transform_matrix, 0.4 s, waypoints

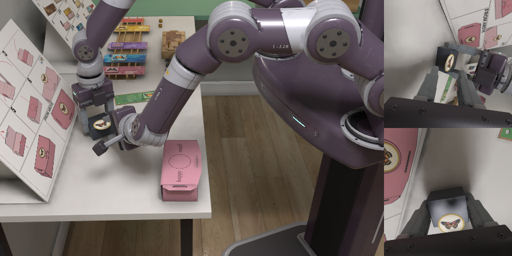R 532 -293 31, 0 0 -100, -98 -22 0, 64. L 510 -199 73, 20 -85 -49, 10 -48 87, 36. Base. Camera 665 703 726, -31 -75 -59, -93 38 1
right matrix: 0.220 -0.975 -0.004 0.532 -0.975 -0.220 0.000 -0.293 -0.001 0.004 -1.000 0.031; gripper: 0.064
left matrix: 0.975 0.099 0.199 0.510 0.223 -0.477 -0.851 -0.199 0.011 0.874 -0.487 0.073; gripper: 0.036
base: 0.000 0.000 0.000

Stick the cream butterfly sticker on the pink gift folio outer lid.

right matrix: 0.214 -0.977 -0.006 0.532 -0.977 -0.214 0.004 -0.293 -0.005 0.005 -1.000 0.031; gripper: 0.049
left matrix: 0.974 0.100 0.204 0.512 0.226 -0.476 -0.850 -0.206 0.012 0.874 -0.486 0.067
base: 0.000 0.000 -0.001
